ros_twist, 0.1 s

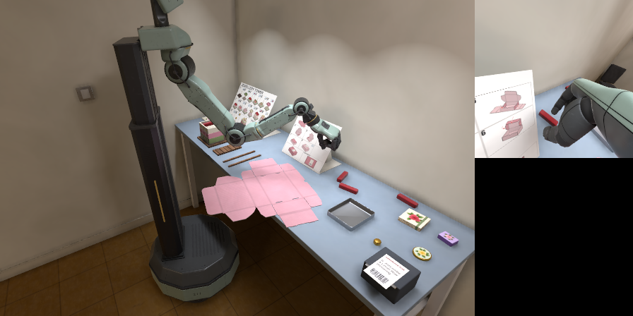R 750 -210 157, 17 16 -97, 78 -63 4, 17, tips 20 31 149, 20 82 150, 8 52 89, -14 48 80. Base. Camera 149 -1343 824, 11 86 -50, 99 -15 -5

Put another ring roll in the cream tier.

twist: {linear: {x: 0.128, y: -0.131, z: -0.086}, angular: {x: 0.04, y: 0.10, z: -0.59}}
gripper: {position: 0.017}
thumb: {thumb_x: 0.000, thumb_y: 0.000, thumb_z: 0.000}
index: {index_x: 0.000, index_y: 0.000, index_z: 0.000}
middle: {middle_x: 0.000, middle_y: 0.000, middle_z: 0.000}
ring: {ring_x: 0.000, ring_y: 0.000, ring_z: 0.000}
cmd_vel: {linear: {x: 0.000, y: 0.000}, angular: {z: 0.00}}
